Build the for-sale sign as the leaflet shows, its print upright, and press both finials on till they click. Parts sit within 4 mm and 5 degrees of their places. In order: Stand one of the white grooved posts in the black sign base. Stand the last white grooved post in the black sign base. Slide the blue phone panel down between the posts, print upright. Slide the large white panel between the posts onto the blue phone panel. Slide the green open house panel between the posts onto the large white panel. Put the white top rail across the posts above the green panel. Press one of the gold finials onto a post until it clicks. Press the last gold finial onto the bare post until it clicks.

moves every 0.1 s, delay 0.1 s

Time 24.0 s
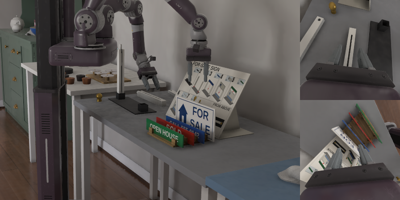C513 R551592718500600500400500502051e496494727 L509635880535570438413501452050e479528898

hold
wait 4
L499506498
L498514497
L498523497500501501500
L498528497
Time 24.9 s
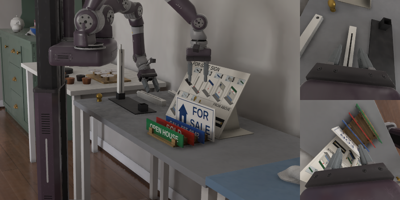C513 R551592717500600500400500502051e496494727 L509639879535570438412500452050e479531898

L499526498
L499518499
L499509500
hold
hold
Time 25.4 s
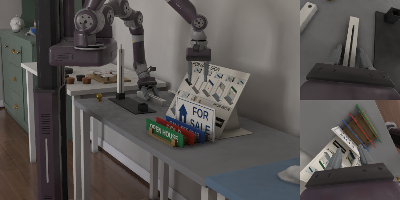C513 R551592718500600500400500502051e496494727 L509649879533571438412500452050e480542898

L499498499
L499499499500500500460
L499499499500500500460
L499499499500500500460
L499498499500500500490
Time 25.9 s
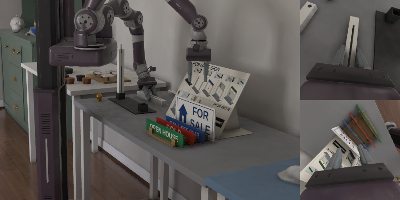C513 R551592718500600500400500502051e496494727 L509649879533571438412500452034e480542898

L499498499500500500490
L499499500500500500490
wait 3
L500498499
hold
hold
L499499499
L499498499
L499492500
L499485500
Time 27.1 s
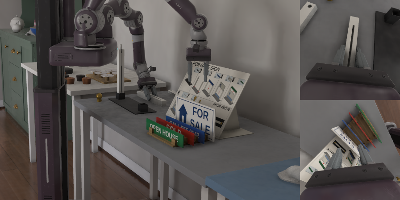C513 R551592718500600500400500502051e496494727 L509649879533571438412499452034e480542898

L499474499500499500500
L501464500499497501500
L507456502496489506500
L513453504493480511500
L521456509491474514500
